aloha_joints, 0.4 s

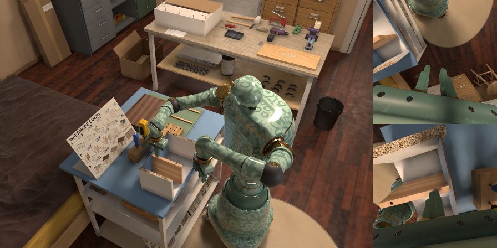R joints 74 35 -57 96 124 -140 -108, 515 -195 200, 1 0 -100, 57 -82 0, 0. L joints 138 36 -112 110 -92 100 -146, 430 155 354, 3 1 -100, 2 100 1, 22. Torso joints 305. Base. Camera 899 946 1562, -32 -65 -69, -90 44 0
[2.410, 0.633, -1.955, 1.928, -1.605, 1.741, -2.540, 0.20, 1.289, 0.604, -1.000, 1.683, 2.170, -2.437, -1.893, 0.00, 0.305, 0.000, 0.000, 0.000]

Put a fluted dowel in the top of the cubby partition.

[2.409, 0.627, -1.955, 1.916, -1.603, 1.745, -2.548, 0.20, 1.241, 0.592, -0.985, 1.667, 2.119, -2.421, -1.926, 0.00, 0.304, 0.000, 0.000, 0.000]
